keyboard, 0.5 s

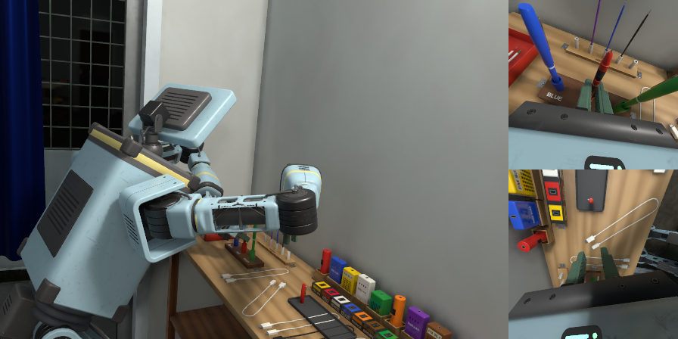R 160 496 1333, 0 100 2, -73 1 -68, 28. L 19 601 1586, 65 56 51, 61 1 -79, 9. Base. Camera 678, 2 21 98, 100 -9 0

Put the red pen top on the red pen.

R> d30 f40 s46 q55 l1 L> x9
